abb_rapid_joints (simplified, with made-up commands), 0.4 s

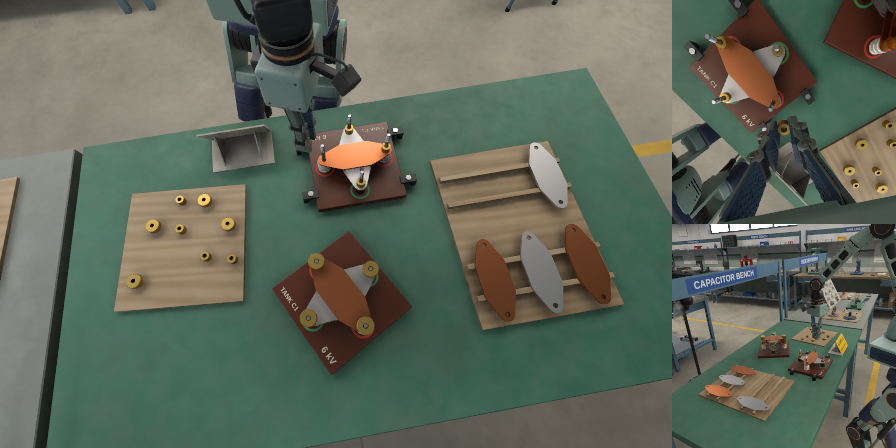R joints -32 18 -3 119 1 43 -61, 387 197 145, 1 0 -100, 100 -2 1, 16. Torso joints 393. Base. Camera 687 334 602, -31 -10 -94, -22 97 -3
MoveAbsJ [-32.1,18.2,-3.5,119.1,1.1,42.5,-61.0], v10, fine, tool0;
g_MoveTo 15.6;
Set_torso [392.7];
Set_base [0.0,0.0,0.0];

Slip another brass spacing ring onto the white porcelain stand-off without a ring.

MoveAbsJ [-34.9,18.9,-2.2,119.7,1.2,41.4,-57.1], v80, fine, tool0;
g_MoveTo 0.0;
